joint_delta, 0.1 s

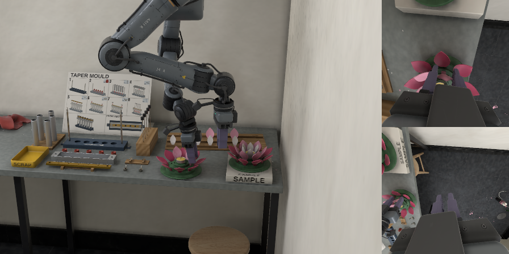R joints -52 -2 -1 130 8 -78 -9, 140 -250 242, 0 0 -100, 0 -100 0, 15. L joints -6 17 -88 80 35 -63 39, 79 32 66, 17 7 -98, -30 -95 -12, 37. Torso joints 747. Base. Camera -158 -1797 898, 11 93 -36, 99 -12 1

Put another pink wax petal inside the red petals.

L500498501497499500500496 B500500500
